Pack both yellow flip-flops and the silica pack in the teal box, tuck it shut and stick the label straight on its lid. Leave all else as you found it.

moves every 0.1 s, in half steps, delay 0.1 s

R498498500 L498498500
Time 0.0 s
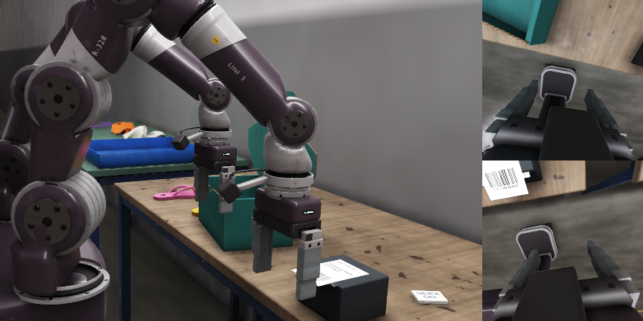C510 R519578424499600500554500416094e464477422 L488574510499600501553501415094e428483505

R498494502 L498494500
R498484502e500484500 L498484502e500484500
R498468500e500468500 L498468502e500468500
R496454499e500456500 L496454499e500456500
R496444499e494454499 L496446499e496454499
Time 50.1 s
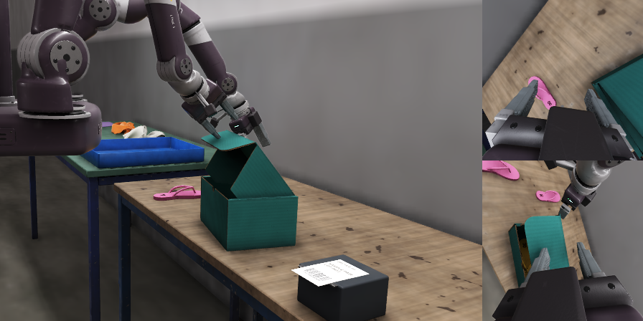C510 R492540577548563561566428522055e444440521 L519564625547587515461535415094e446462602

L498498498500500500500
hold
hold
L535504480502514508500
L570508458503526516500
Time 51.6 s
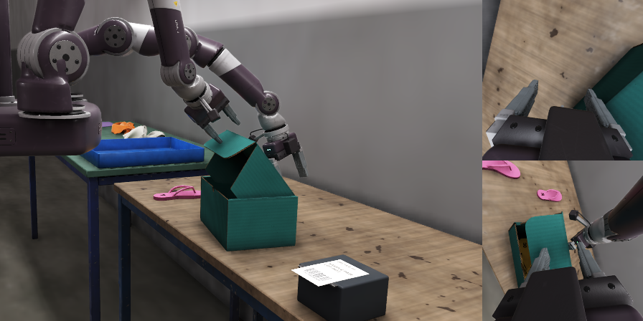C510 R494544577546564561567429523056e446442523 L540579596535594503433527431093e462488589

R500566502
R478594493
R469596492
R473582492498500502500
R486562497495500518500
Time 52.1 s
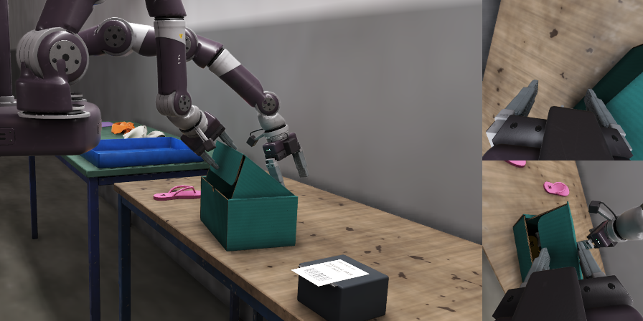C510 R490562576548563561566428523056e453455530 L540579595535594503433527431093e462488589

R488530497490500533500
R490512497486500541500
R492508496486500541510
R494512496488500533500
R492518496489500525512
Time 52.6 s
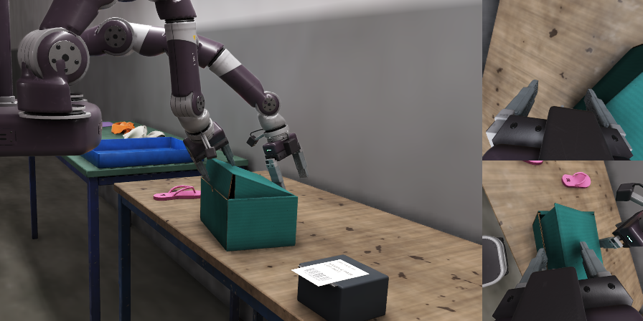C510 R488569576527579555583452528066e457456531 L540580595534594502433526431093e462488589

R490528495493500514500
R490538495
R492544496
R496540498500500502500
R498528498
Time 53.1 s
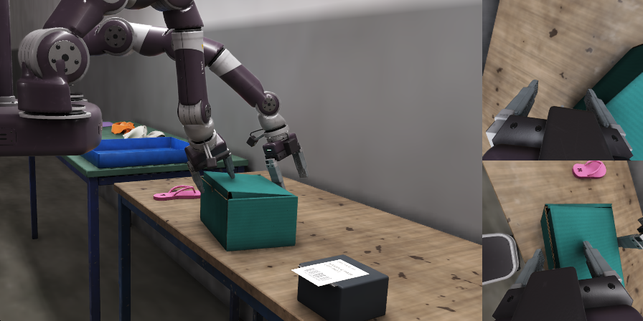C510 R486578575520583552587460530078e461461533 L539580595534594502433526431093e462487589

R500512498
R500480496 L502498502
R503448488500500498500 L510490503
R510430465500502494500 L514470505
R518430439499502490500 L512452503
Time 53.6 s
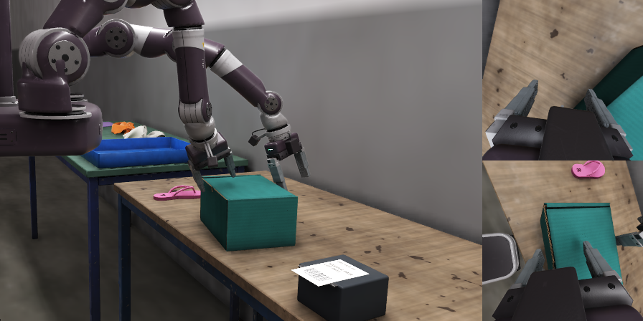C510 R487574573521583552586460530078e461460532 L541579596534594503433526431094e462488589

R527448412501502484500 L502444496500498502500
R536470396501504480500 L489446483500500504460
R542488387501504476500 L474454465498502506460
R545498385500504474460 L461468452497502510460
R545504385500506472460 L453480443497502512460
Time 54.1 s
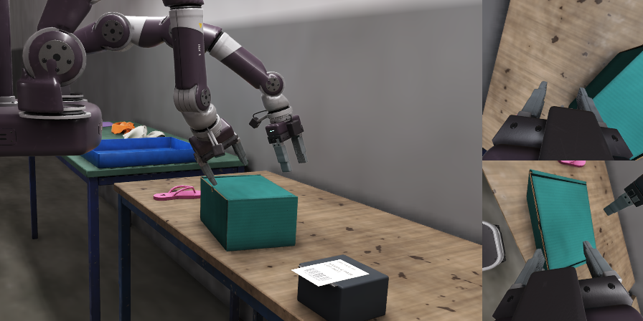C510 R496564550535578552580446527077e461451515 L539566592531595502432524431052e460480587

R545506385500506472469 L448486439497502512460
R547506385500506472500 L453490445497502512478
R547506383500506470500 L461492456497502510500
R543504383500506470500 L474494471498500508500
R541502383500506470500 L485498485
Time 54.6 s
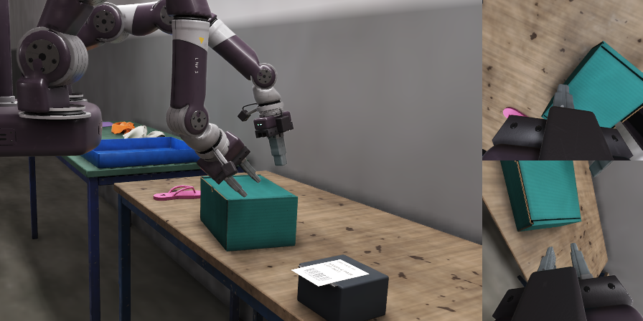C510 R509566520555565552565427523032e469458492 L528563578522598499429516431000e457471581

R539502384500506470500 L494498494
R535504384500506472500
R531506382500506474500
R527508382500506474500
R523514382501504476500
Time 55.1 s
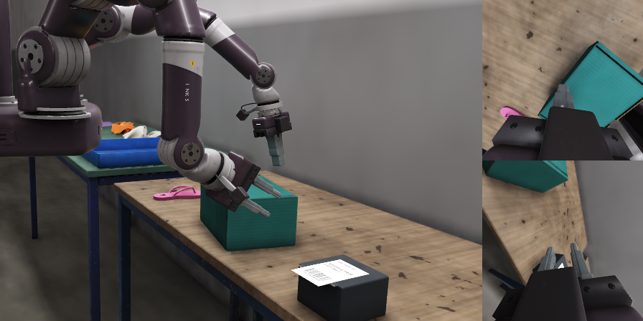C510 R519568491571549550546413519032e469469467 L528563577521598500429515431000e457470580

R520518393499504480500
R510512431499504488500
R502502474
hold
hold
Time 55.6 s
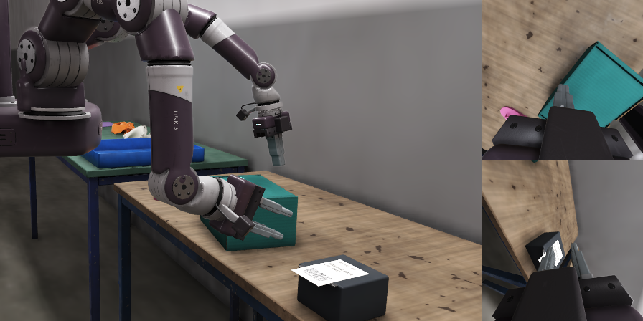C510 R522571472578540549536408517032e466479451 L528563577521598500429515431000e457470580

hold
hold
R504518474500500496500
R509540445500500492500
R514556425501502488500
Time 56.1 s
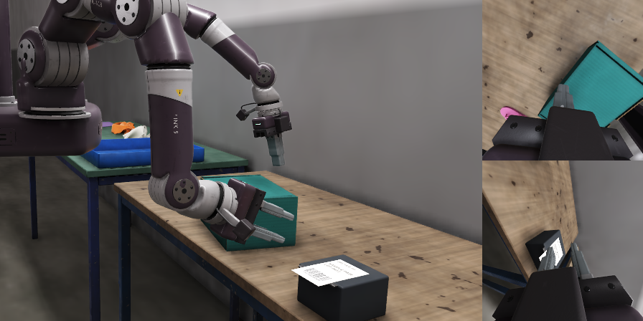C510 R523573469578539549535408517032e466481450 L527563577521598499429515431000e457470580

R516560423503502486500
R521558445505502482500
R527550476509502479500
R532534504509502481500
R537518520507502484500
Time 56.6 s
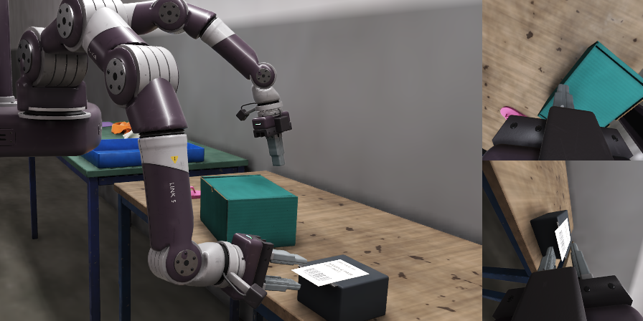C510 R529588456583524550521403512032e464506441 L528563577521598500429515431000e457470580

R533506522505502488500
R523502517506502492500
R510498507
R502498504
hold
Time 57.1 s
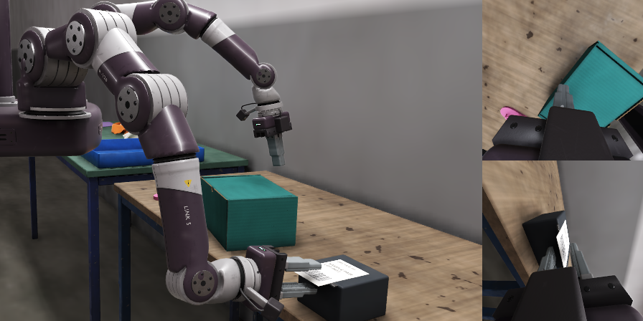C510 R536590460585515550513401507032e467516445 L528563577521598500429515431000e457470580

R498498502500500500468
hold
hold
hold
R496502500
R494490498
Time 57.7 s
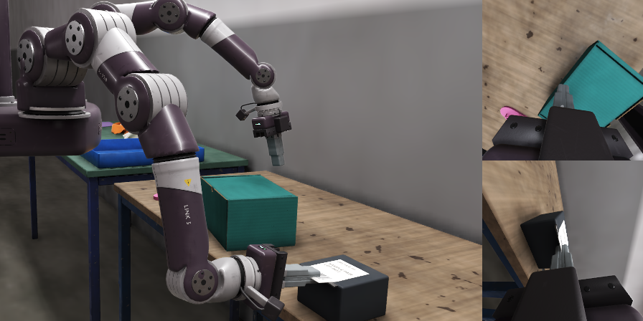C510 R536589460585514551513401507000e467516445 L527563577521598499429515431000e457470580

R490476497
R484452495498500500500
R480434497
R477432519
R474438544500500500500
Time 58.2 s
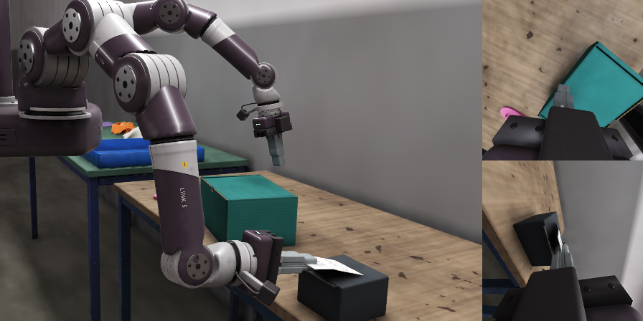C510 R534581459585515550513401507000e466506444 L528563577521598500429515431000e457470580

R470452574
R468464598500500500500
R466474612500502500500
R465478616
R465480616502502498500
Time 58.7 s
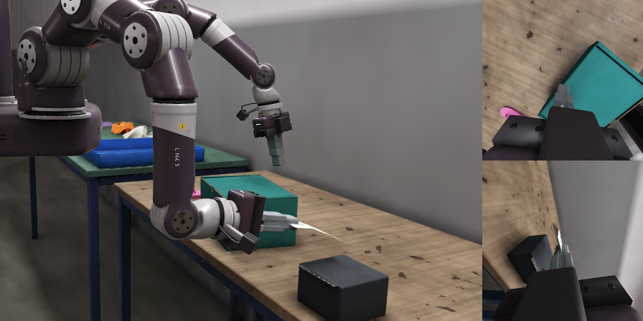C510 R526570478586516548514401508000e469492453 L528563577521598500429515431000e457470580

R467482614502504498500e533488586 Le502500500
R471480616
R473480616500504500500
R475480614500506500500
R476478610500508500500
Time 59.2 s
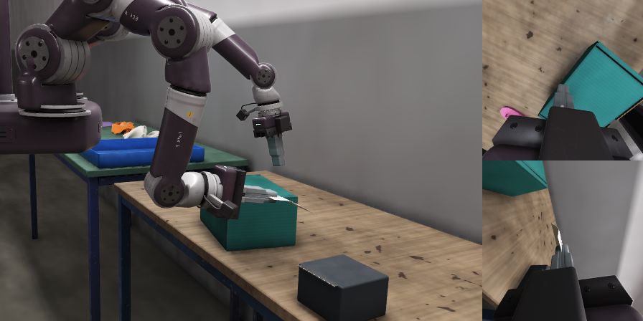C510 R519565507588516545515401507000e476487478 L528563577521598500429515431000e457470580

R478476605502508498500
R476478604502508498500
R468480602500508500500
R464480600500508500500
R458482601500508500500
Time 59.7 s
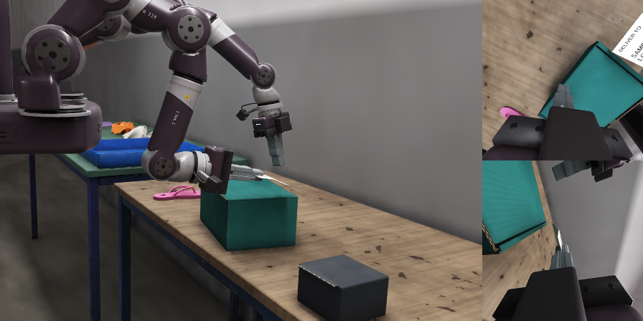C510 R512560533591517539515401507000e471483515 L528563577521598500429515431000e457470580

R456484603502508500500
R456490605500506502500
R460496605500506502500
R465502590
R472506570500504500500
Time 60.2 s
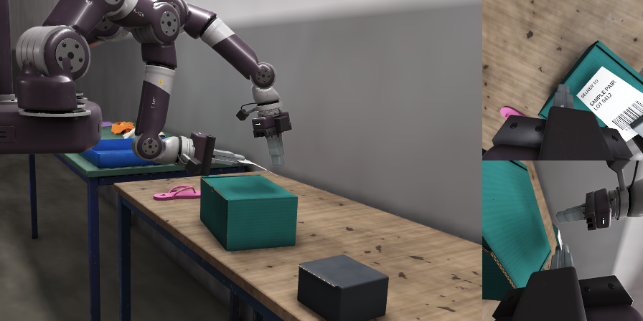C510 R502558560593517533516401506000e450479543 L527563577521598499429515431000e457470580

R484506541
R493502518
hold
R498498500
hold
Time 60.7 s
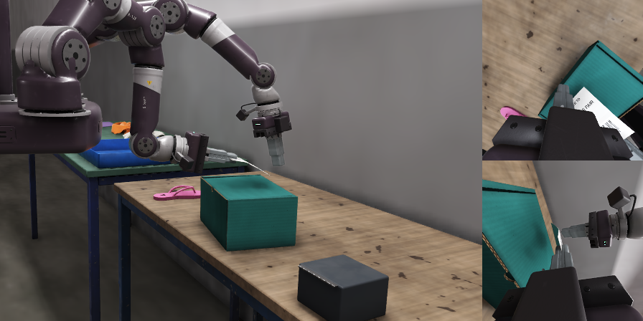C510 R498559570594517531516401505000e443480550 L527563577521598499429515431000e457470580

hold
R498518500497500512500 L478514493500502500500
R496540500493500524500 L459530486
R494554500490500531500 L451544485
R490558497488500533500 L459546488
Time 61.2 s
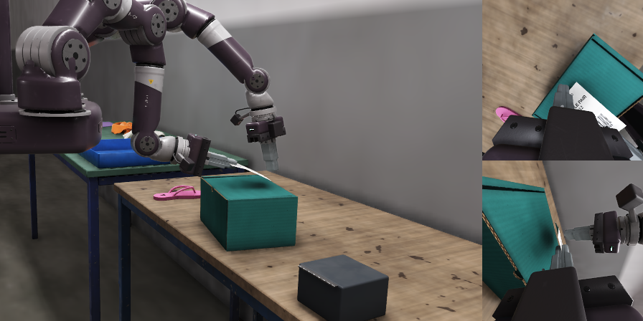C510 R498564570591528530527404508000e443479550 L522567576521598499429515432000e456469579

R492550496490500531500 L473538492
R494536498493498522500 L490524495
R496518498497498512500 L496518498
R498506498498500504513 L498518500
L498512500
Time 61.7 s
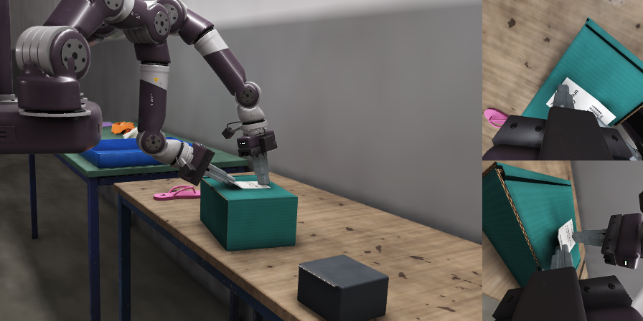C510 R497574570584547528544412515001e446478549 L518576574521598499429515432000e456471578

L498508500
R500498500
R500498500
R496492498
R490486497 L498506500
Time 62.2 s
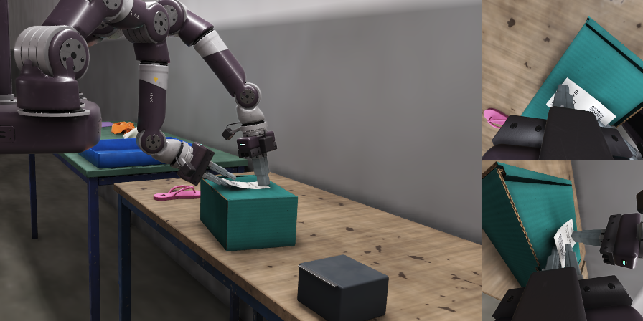C510 R497574570584547528544412515013e446478549 L518576574521598499429515432000e456472578

R473480492 L498498500
R459478484 L492492498
R450472469502504500500 L463492488
R453468451502510500500 L437496480
R476468429500516498500 L449504483
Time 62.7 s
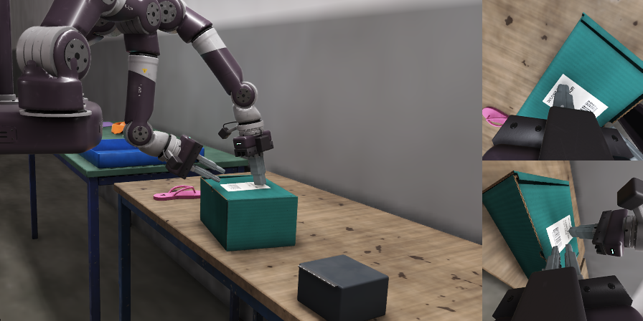C510 R489569565584547527545412514013e440473549 L514576573521598499429514432000e455470577

R501472414500522498500 L477514491
R520474405500526498500 L498514498
R526472402500528498540 L502506500
R524468402500530498540 L502498500
R522466405500532498540 L496492498
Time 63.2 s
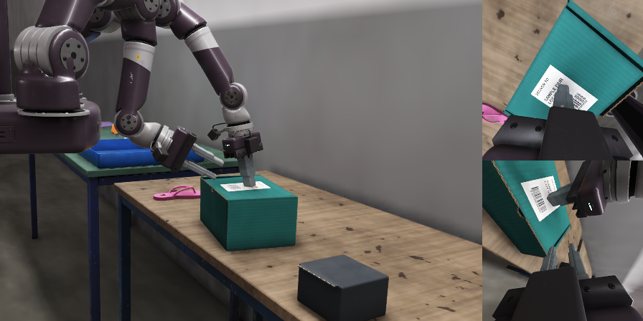C510 R490561543588546509546411505040e441467544 L509576572521598499429515432000e453467576

R519466415500530498540 L467490488
R514470431500524498529 L437496480
R505480456500516498500 L447506483
R501490478 L475514491
L496512498
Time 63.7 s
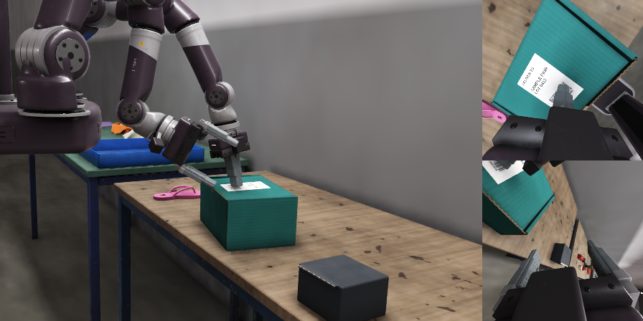C510 R494555526589545492545411495094e446460536 L500577568521598499429515432000e449463574

L500504500
L500492500
L502474502500500500540
L503450512500500500540
L502432526500500500540
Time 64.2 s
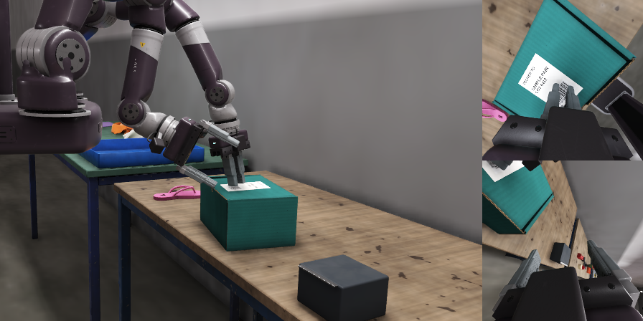C510 R495555526589545492545411495094e447460535 L501574569521598499428515432031e449462574

L501422546502500500540
L498422564504500500538
L496432572
L494448566504500502500
L497470544
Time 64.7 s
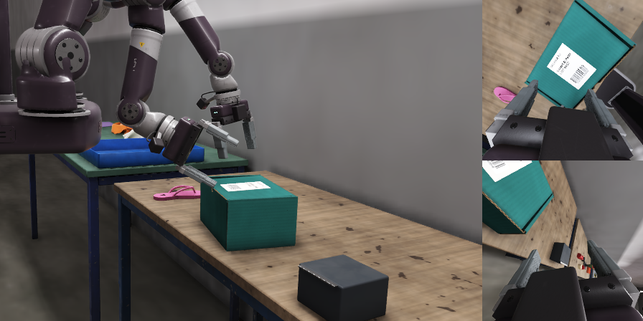C510 R494555526589545492545411495094e447460536 L500556583521598500429516432094e441449581

L499486520502500500500
hold
L498498500
hold
hold
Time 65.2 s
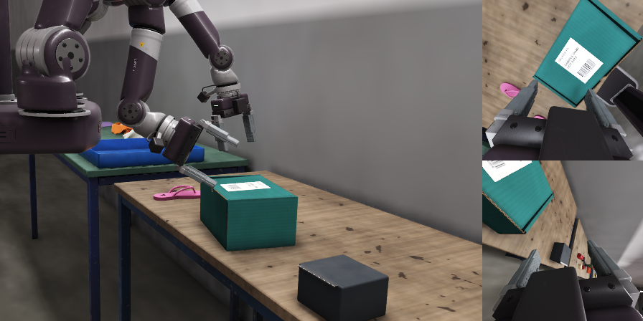C510 R495555526589545492545411495094e446460536 L500553587521598502428516432094e440447584

hold
hold
hold
hold
hold
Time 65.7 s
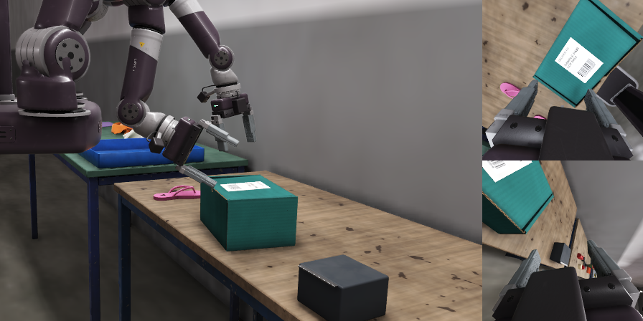C510 R495555526589545492545411495094e446460536 L500553587521598502428516432094e440447584

done
